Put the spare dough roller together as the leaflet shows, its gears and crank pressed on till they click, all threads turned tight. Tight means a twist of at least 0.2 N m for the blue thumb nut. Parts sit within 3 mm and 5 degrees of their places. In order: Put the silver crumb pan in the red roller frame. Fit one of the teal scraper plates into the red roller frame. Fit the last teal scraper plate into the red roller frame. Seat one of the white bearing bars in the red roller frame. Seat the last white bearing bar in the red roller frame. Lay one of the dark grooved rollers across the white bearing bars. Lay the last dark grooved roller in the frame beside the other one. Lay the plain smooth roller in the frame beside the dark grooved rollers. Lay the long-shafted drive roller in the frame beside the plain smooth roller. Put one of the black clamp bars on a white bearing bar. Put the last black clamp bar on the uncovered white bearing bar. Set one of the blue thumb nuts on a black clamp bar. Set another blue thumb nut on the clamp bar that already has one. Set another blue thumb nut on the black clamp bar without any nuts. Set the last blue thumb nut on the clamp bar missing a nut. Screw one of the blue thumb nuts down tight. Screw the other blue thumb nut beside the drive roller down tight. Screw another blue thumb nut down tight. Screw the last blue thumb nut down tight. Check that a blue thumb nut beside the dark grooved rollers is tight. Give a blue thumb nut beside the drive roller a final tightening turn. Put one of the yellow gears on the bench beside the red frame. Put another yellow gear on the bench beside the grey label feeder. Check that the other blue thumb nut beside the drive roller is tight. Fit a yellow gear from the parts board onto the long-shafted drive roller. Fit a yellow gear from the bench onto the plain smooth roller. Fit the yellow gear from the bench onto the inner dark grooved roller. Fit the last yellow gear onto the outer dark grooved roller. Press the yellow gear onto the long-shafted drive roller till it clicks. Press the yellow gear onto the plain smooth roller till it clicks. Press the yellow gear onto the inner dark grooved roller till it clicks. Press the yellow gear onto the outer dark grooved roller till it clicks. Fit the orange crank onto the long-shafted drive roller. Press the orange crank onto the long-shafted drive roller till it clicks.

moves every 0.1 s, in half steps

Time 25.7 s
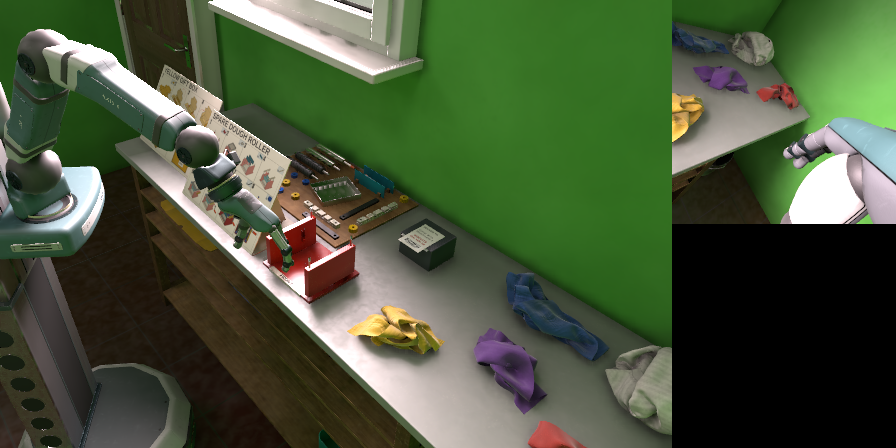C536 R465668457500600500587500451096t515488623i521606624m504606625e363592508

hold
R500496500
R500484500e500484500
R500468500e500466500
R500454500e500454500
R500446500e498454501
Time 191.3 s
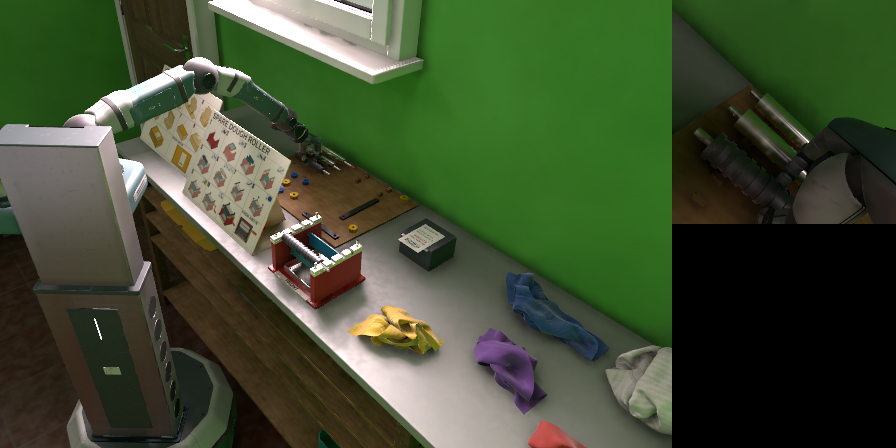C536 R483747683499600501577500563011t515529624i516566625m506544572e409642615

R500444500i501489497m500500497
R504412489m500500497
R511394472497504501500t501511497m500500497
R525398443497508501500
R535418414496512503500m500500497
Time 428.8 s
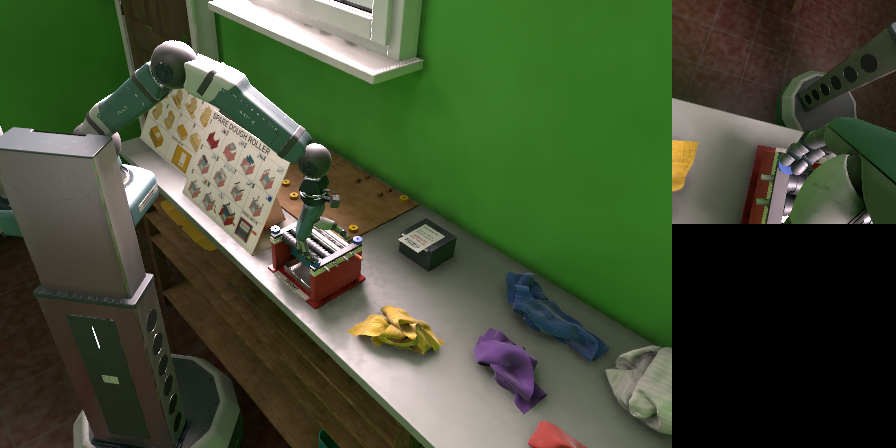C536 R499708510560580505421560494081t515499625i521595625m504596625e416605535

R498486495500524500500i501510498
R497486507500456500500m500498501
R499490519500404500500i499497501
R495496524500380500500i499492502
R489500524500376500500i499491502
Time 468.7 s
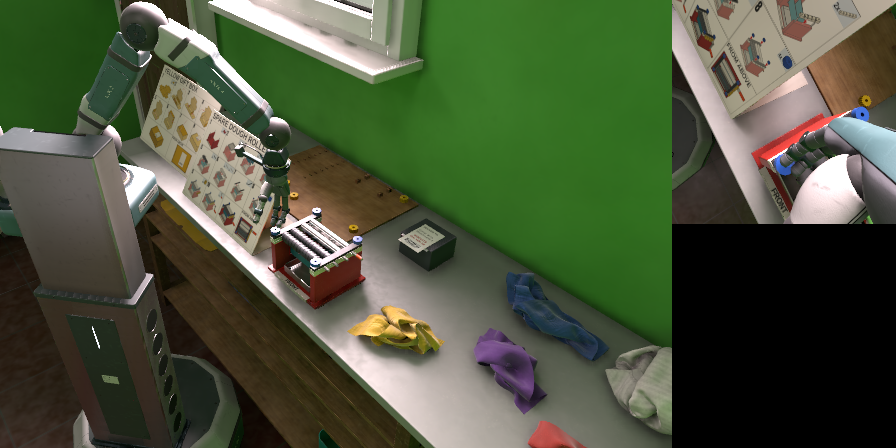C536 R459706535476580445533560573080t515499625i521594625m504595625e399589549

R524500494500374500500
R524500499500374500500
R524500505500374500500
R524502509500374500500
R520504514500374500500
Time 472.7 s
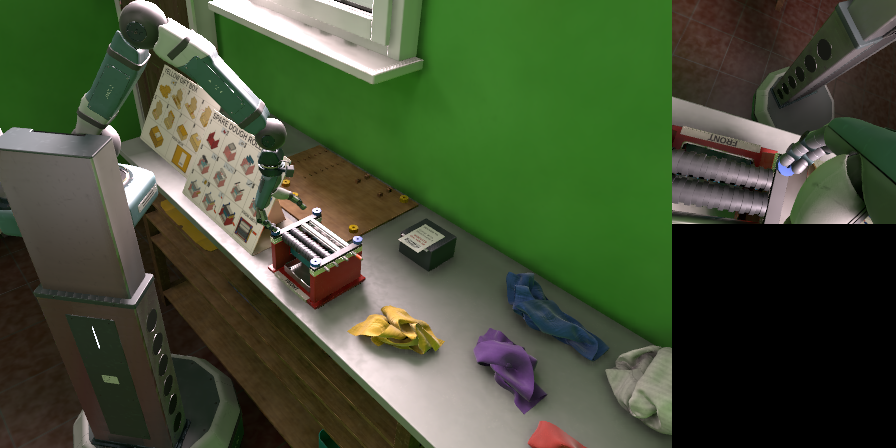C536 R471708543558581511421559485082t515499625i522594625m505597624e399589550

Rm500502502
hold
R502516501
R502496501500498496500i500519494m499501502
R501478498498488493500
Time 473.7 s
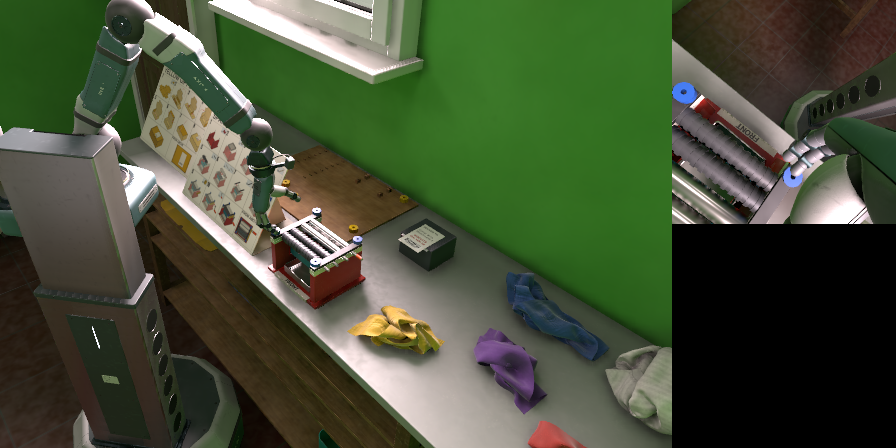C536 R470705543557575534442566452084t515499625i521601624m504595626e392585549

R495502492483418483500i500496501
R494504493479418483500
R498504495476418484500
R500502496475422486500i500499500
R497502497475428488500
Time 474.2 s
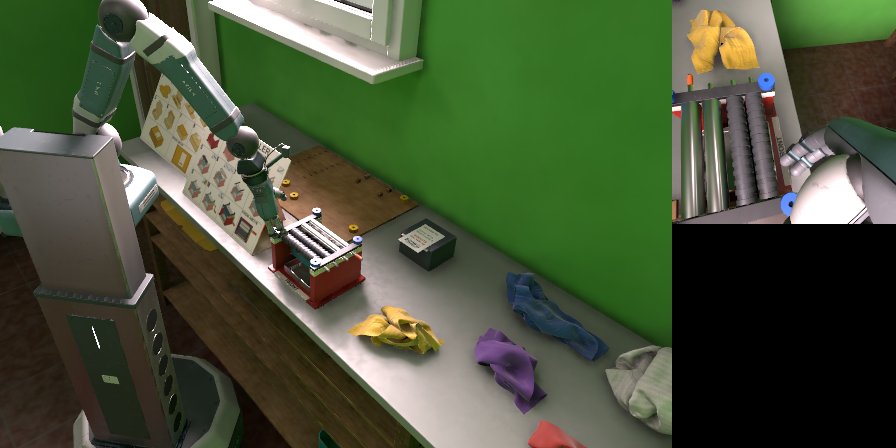C536 R468706542530577556507556418081t515499625i521595626m504595625e389584547

R498502499478440491500
R500500500481456493500
R500500500491476496500
R498500499496492499500
hold
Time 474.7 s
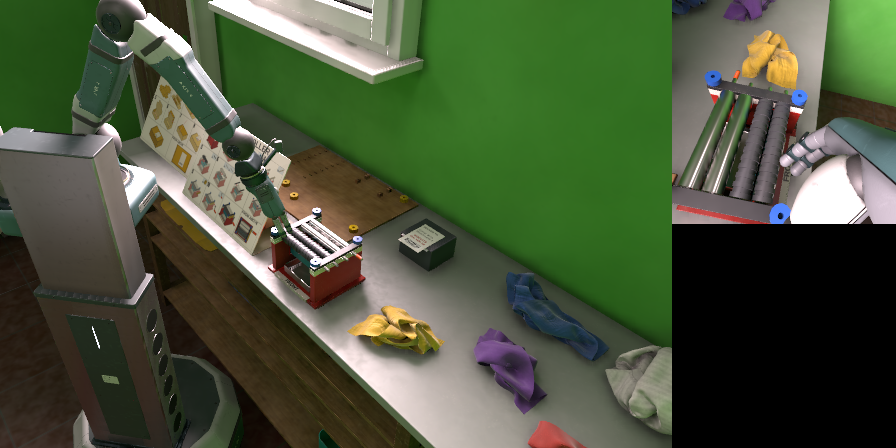C536 R467706541516583553537544419080t515499625i521594626m504595625e388584547

hold
hold
Rt500499500i500502500m500494499
Rt500495500i498506500m500473491
Rt500491499i496506500m501458474
Rt500490498i495506499m502459460
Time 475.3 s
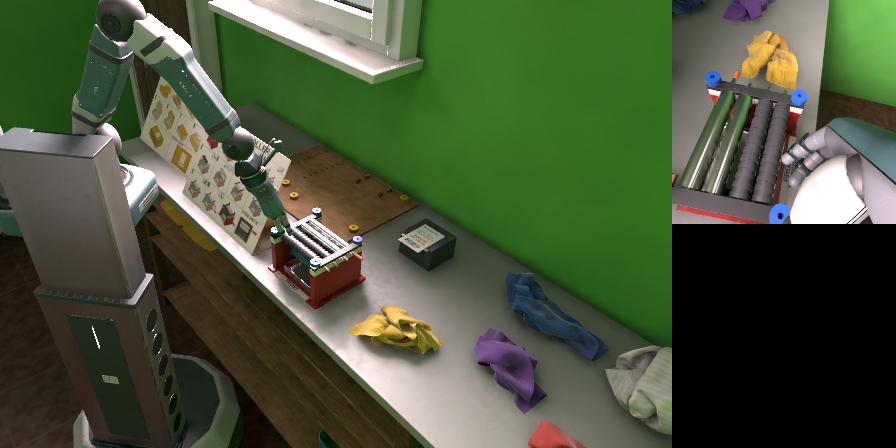C536 R467706541516583553537544419075t515494624i519600625m504568615e388584547

Ri496506498m502476460
hold
hold
Rm500499496
hold
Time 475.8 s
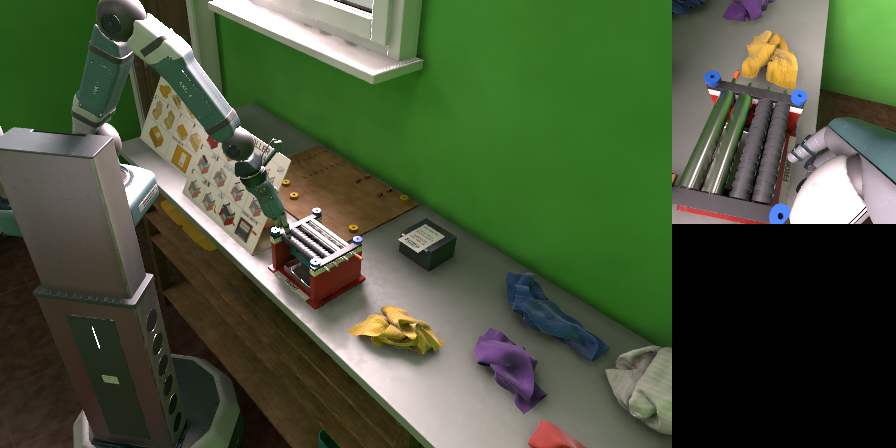C536 R467707541516583553537544418072t515488623i515606624m506544575e388584547

hold
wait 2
R499502502493482497500t500511502i500490502
R499506502483462493500t500518502i500482502
R499508502473444492500t500517501
R499508504467432491500t500512500i500489500
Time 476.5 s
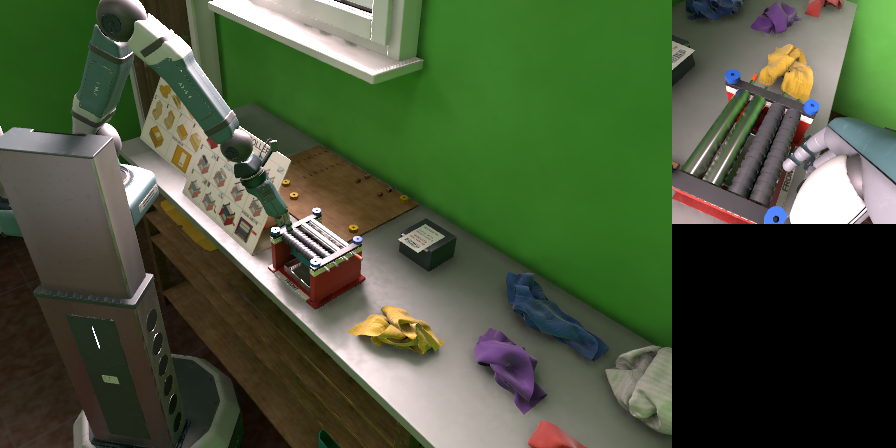C536 R467708541508588547557534425049t515503625i515590626m506543574e389584547

R498508506462424492500t500513500i500489500
R497510507459424490500t500515500i500489500
R496510509457424490500i500489500
R494510510455424489500t500501500i500498500
R493510512453424488500t500505499i500493499m500500498
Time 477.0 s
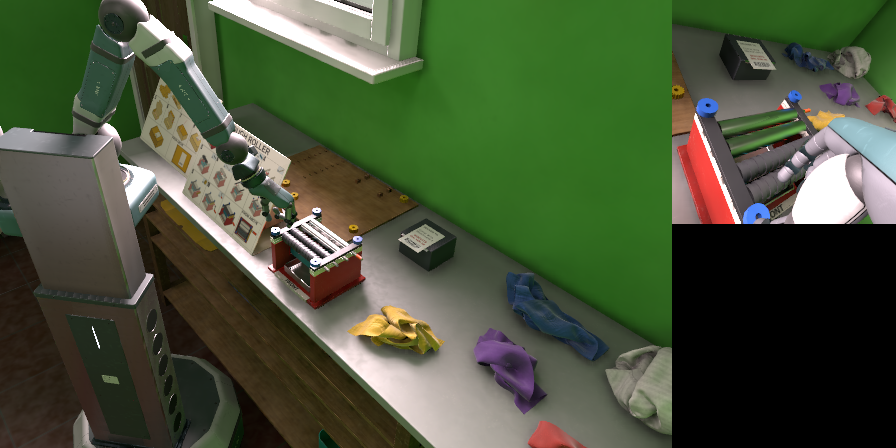C536 R466710541495599516593510465026t515519624i515576626m506543574e389584548

R493510512450426489500t500502500i500496500m500501500
R491512512450430489500t500499500i500499500m500500501
R489512511452436490500t500504499i500494499m501500500
R492510510461448491500t500499500i500499500m500500501
R495508507470462495500t500506499i500494499m500500499
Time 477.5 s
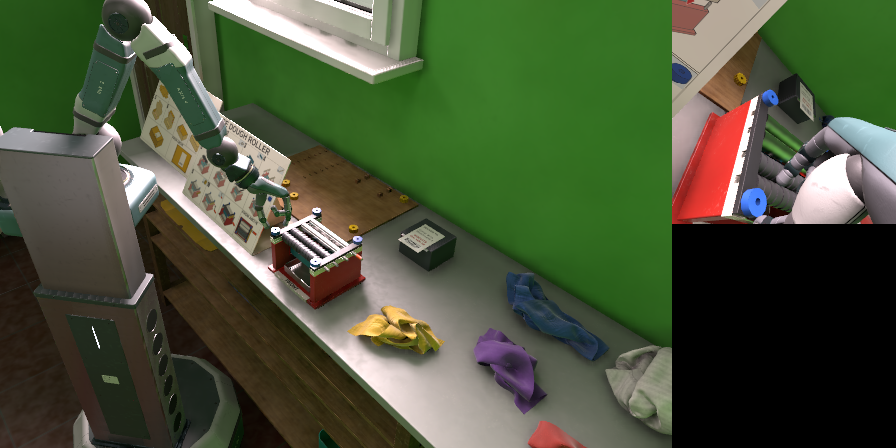C536 R464713542508596473597499525021t515521624i515571625m506543574e390585550

R496506505484480498500t500500501i500502501m500500501
Ri500502500
hold
R500500500500500500500t500499500
hold
hold
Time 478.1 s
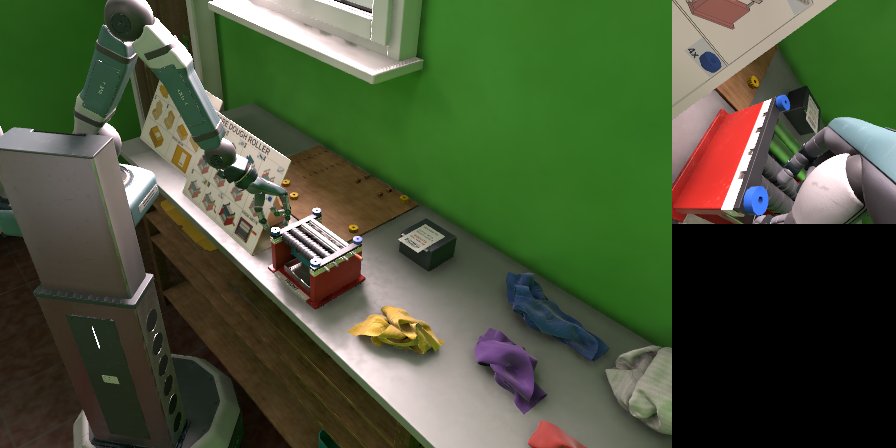C536 R464714543514592465593500538022t515522624i515572625m506543575e391585550

R498510499
R498518499
R498524499
R500520500
R500514500
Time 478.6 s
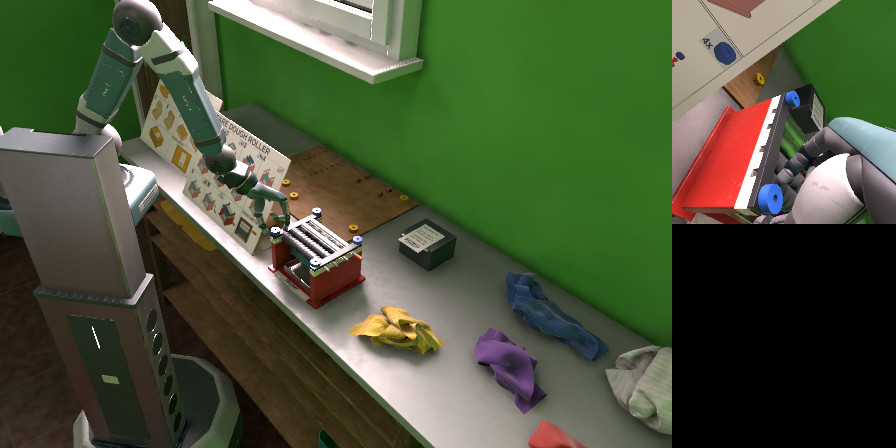C536 R463718543514593465593500537022t515521624i515572625m506543575e395587550

hold
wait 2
Rt500505500i500496500
hold
Rt500505500i500496500
Rt500504500i500496500
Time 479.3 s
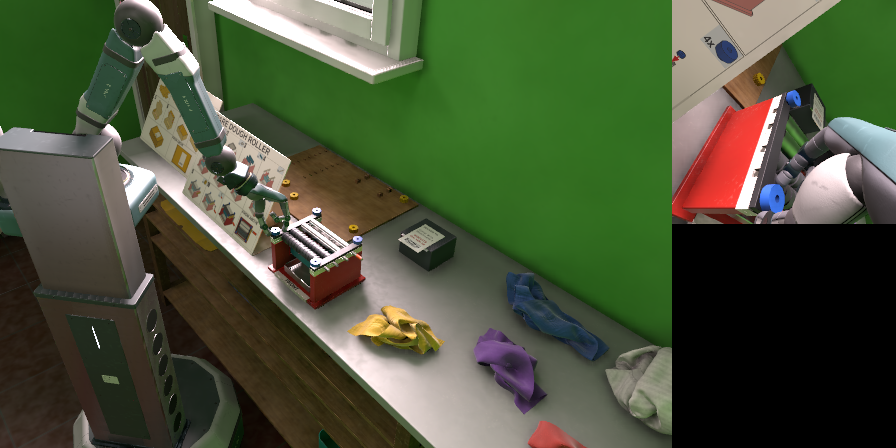C536 R463718543514593465593500537016t515526624i515569625m506543575e396587550

Rt500504500i500496500
Rt500499500i500496500
Ri500496500
Ri500496500
Ri500496500
Rt500501500i500499500
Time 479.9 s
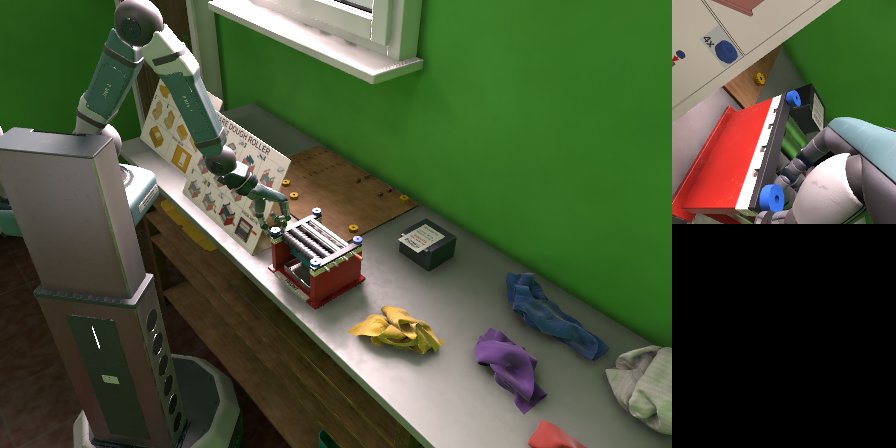C536 R463718543514593465593500537013t515525625i516563626m506543575e396587550

Rt501513497i502490497m500500498
Rt502521494i503482493m500500497
R501500498510512502500t501516496i502486495m500500497
R502498494526532506500t501516496i502485495m500500497
R503496493538548508500m500500497
R502498490540554507500i502485495m500500497
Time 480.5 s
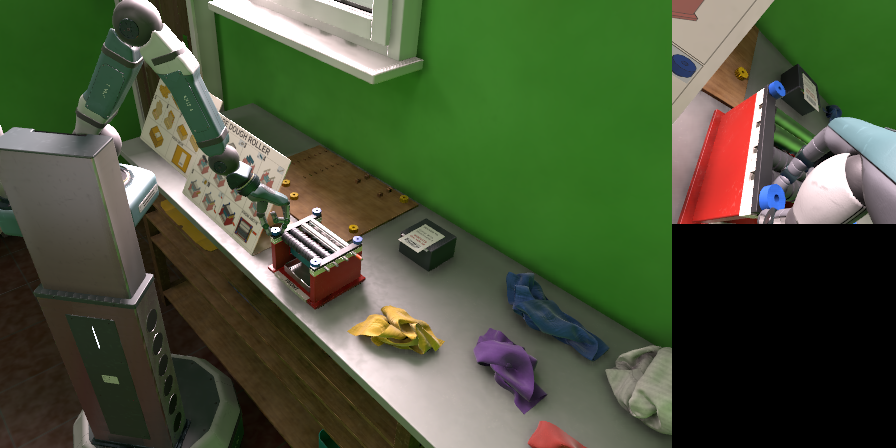C536 R464718542504598481599499514009t513529624i516561625m507544570e395587549

R502498490540556503500t503516495m500500497
R499500491539556498500t505520494i502481493m500500497
R497500492536552497500t507523492i503479491m500500497
R495500492529542496500t509526491i504476490m500500497
R495500492524536494500t512529489i505473488m500500497
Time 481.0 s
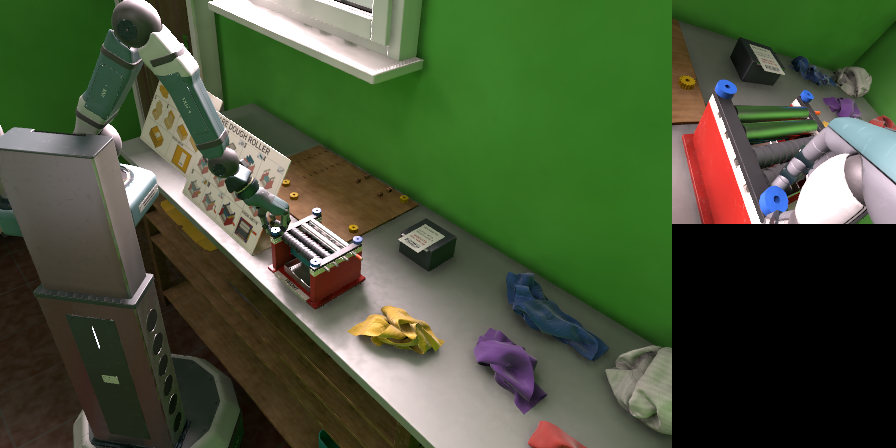C536 R464718542503599511596500470007t508531623i519560625m507544565e395587547

R495502492523532492500t514531487i505470485
R493502495521532491500m500501498
R493502495521532489500t515530488
R494502493519526490500t516530488i504471486
Rt518530487
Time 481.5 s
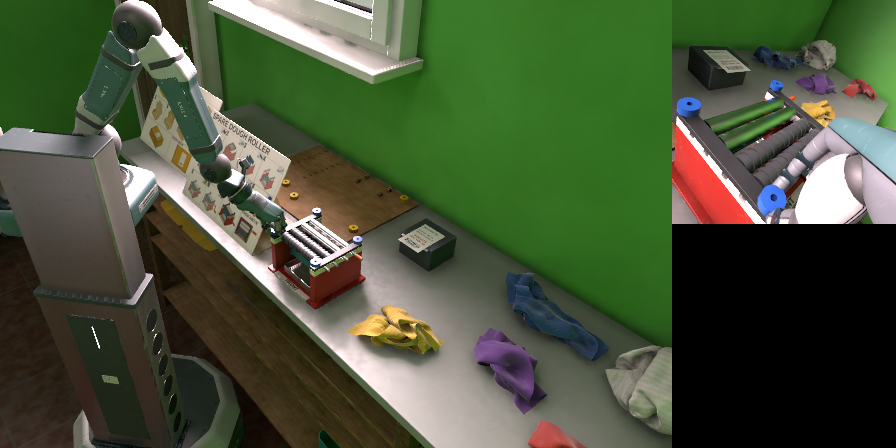C536 R463718541515596525586500448006t508532623i516560625m507545563e396588546

hold
hold
hold
Rt508515496i502484495
Rt499500500i500499500
Rt500498500i500502500
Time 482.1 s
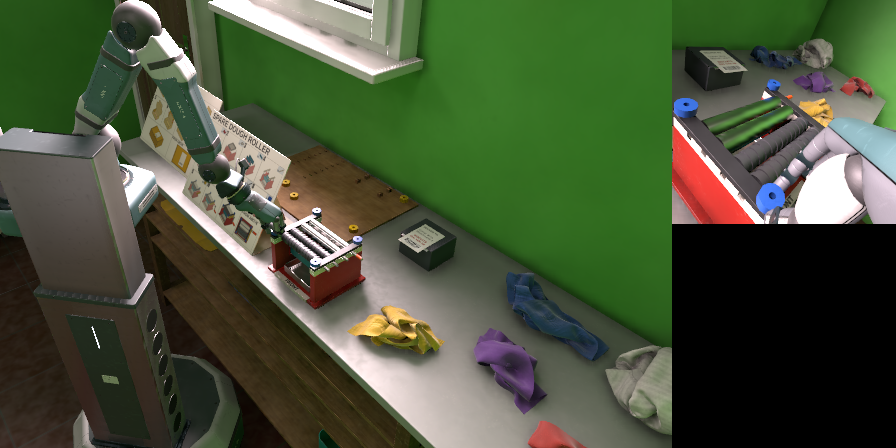C536 R463718541517595526585500447007t509531623i515562625m507545563e396588546

R501502503500500500500t501496500i501504500
Rt503491500i500509499m500500502
Rt506489501i500510500m500499507
Rt505492501i499507500m500498508
Rt503497501m500499507
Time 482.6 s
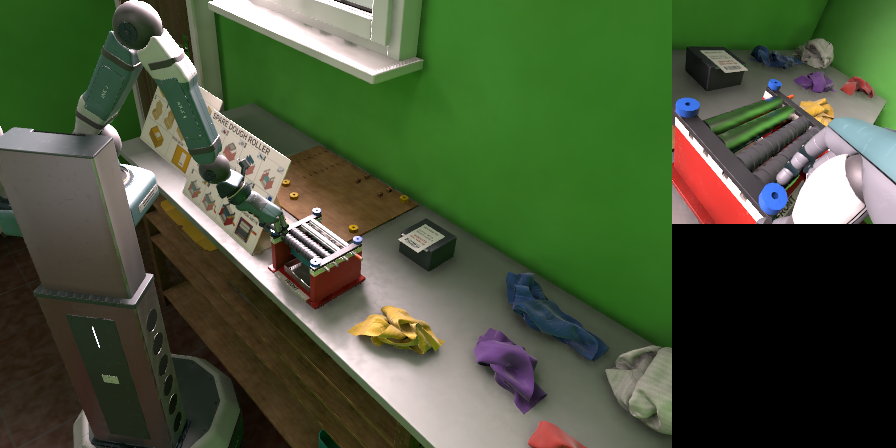C536 R463719541516595526585500447022t514521624i516572625m507543569e396588546

Rm499500505
Rt501501500i500499500
hold
hold
R500480500494492500500m500500501
R501464503487482501500
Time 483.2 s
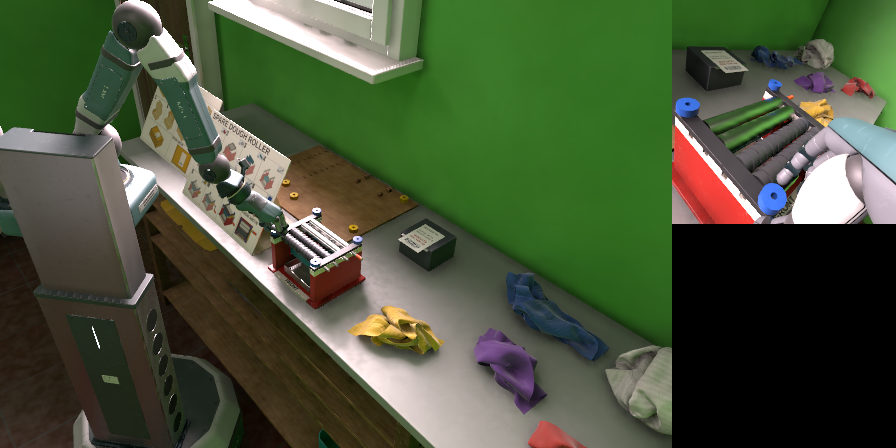C536 R463719541516595525585500447022t515521624i515572625m506543573e395587546

R502470505471462504500
R503488508457444507500
R505498508448434506500
R505500510445432504500
R500498511445432504500
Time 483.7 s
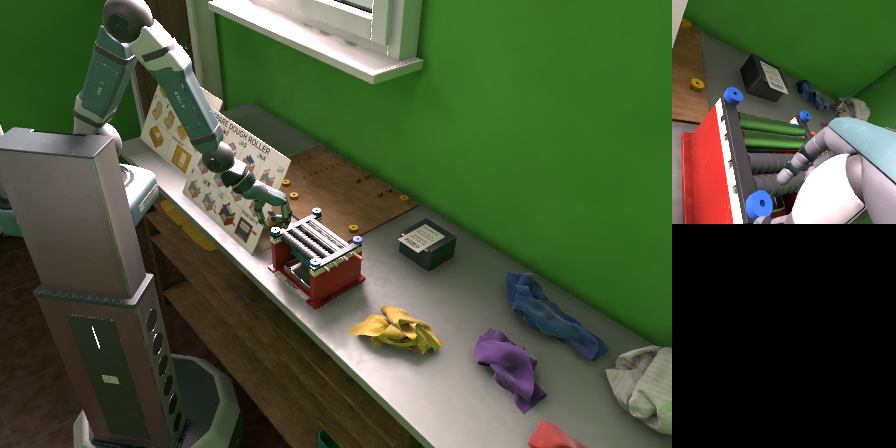C536 R463714541508599492600492495022t515521624i515572625m506543574e391585548

R499500513449436504500
R500502511458446503500
R500502506469460503500
R499500504482478502500
hold
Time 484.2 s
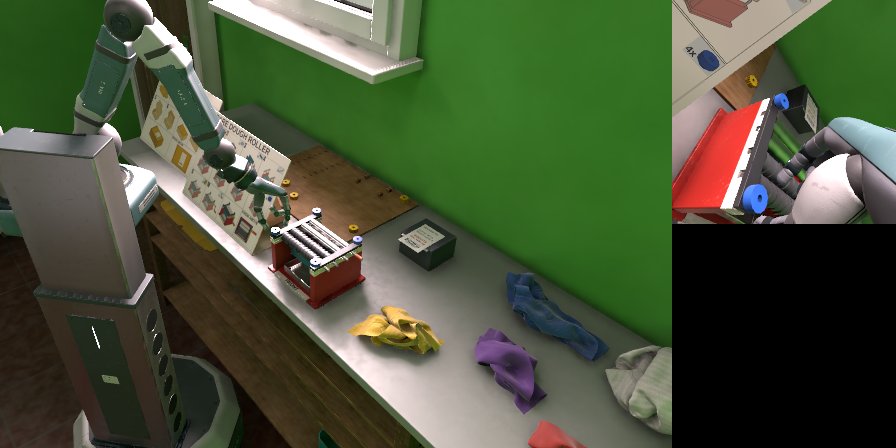C536 R464713542515592464593500538022t515521624i515572625m506543574e391585550

hold
hold
R500510500
R500520500
R500524500
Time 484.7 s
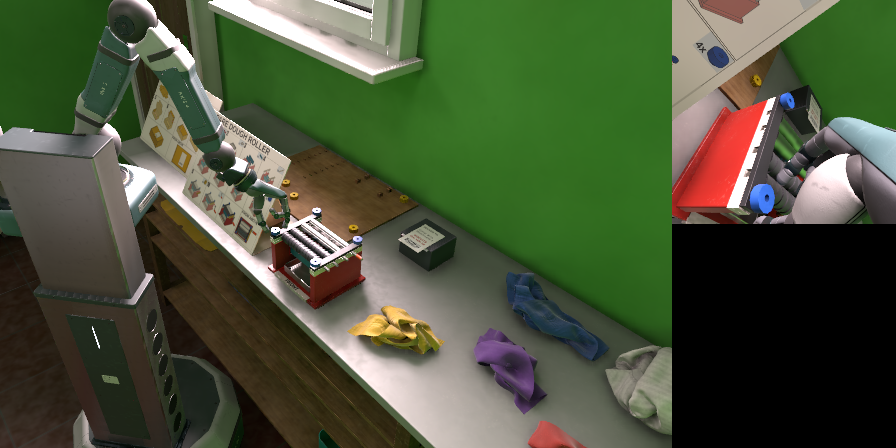C536 R463715542515592464593500538022t515521624i515572625m506543574e393586550

R500522500
R499514502
hold
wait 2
Rt500504500i500496500
hold
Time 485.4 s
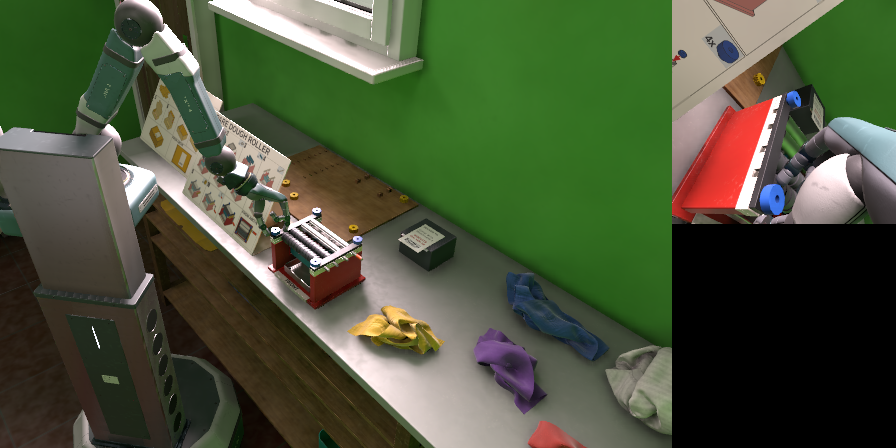C536 R463718543515592464593500538019t515523624i515571625m506543574e396587550

Ri500496500
Rt500503500i500496500
Rt500503500i500496500
Rt500503500i500496500
Rt500500501i500496500
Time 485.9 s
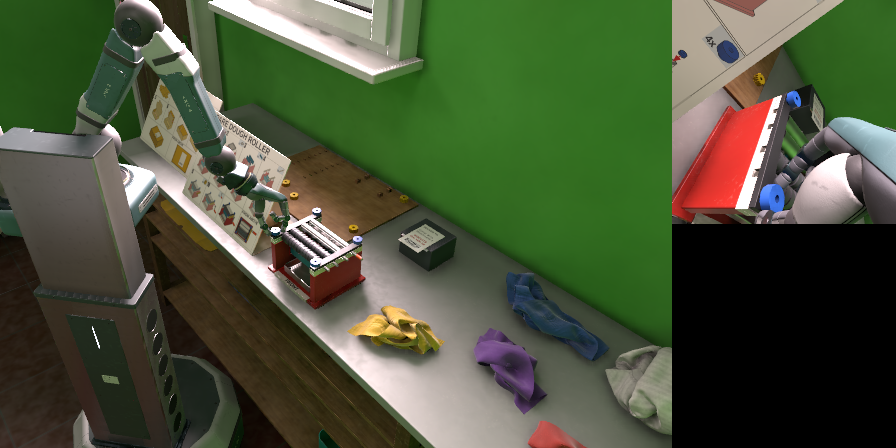C536 R463718543515592464593500538013t515526624i516565625m506543574e396587550

Rt500498500i500496500
Ri500496500
Rt500506499i500495499
Rt501517496i502486495m500500498
Rt502522494i503481493m500500497
R501500498507510503500t501515496i502487495m500500497
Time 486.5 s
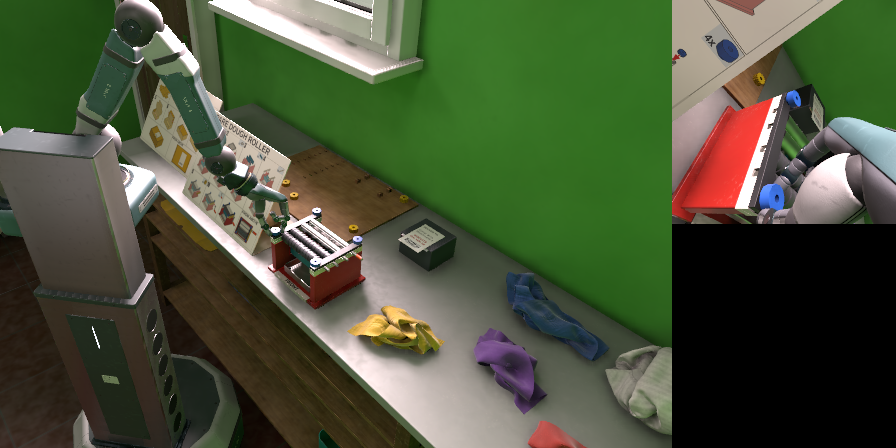C536 R464719542514592465593500537009t515528624i516561625m506543572e396587550

R501498496521526508500t502518495i502484494m500500497
R502498494529536509500t503521493i503481492m500500497
R500498494529540507500m500500497
R500498494530540505500t505524492i504478491m500500497
R500498494529542503500t507527490i505476489m500500497
